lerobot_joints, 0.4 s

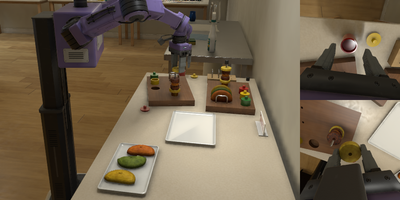R joints 122 29 56 99 -40 -83 54, 498 -108 183, 0 0 -100, 47 -88 0, 51. L joints 108 44 50 84 -51 -77 -54, 565 295 78, 0 0 -100, 95 -30 0, 66. Torso joints 812. Base. Camera 339 -1600 649, 2 92 -39, 100 -2 1
{"right_j1.pos": 121.7, "right_j2.pos": 28.6, "right_j3.pos": 56.0, "right_j4.pos": 99.4, "right_j5.pos": -40.1, "right_j6.pos": -83.3, "right_j7.pos": 53.6, "right_grip.pos": 54, "left_j1.pos": 108.2, "left_j2.pos": 44.1, "left_j3.pos": 50.0, "left_j4.pos": 84.3, "left_j5.pos": -51.4, "left_j6.pos": -77.1, "left_j7.pos": -53.7, "left_grip.pos": 70, "t1.pos": 811.9, "forward.pos": 0.0, "left.pos": 0.0, "turn_left.pos": 0.0}

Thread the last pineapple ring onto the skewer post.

{"right_j1.pos": 121.1, "right_j2.pos": 21.5, "right_j3.pos": 58.3, "right_j4.pos": 96.4, "right_j5.pos": -37.9, "right_j6.pos": -82.8, "right_j7.pos": 57.4, "right_grip.pos": 52, "left_j1.pos": 108.2, "left_j2.pos": 44.1, "left_j3.pos": 50.0, "left_j4.pos": 84.3, "left_j5.pos": -51.5, "left_j6.pos": -77.0, "left_j7.pos": -53.7, "left_grip.pos": 70, "t1.pos": 812.7, "forward.pos": 0.2, "left.pos": 0.0, "turn_left.pos": 0.0}
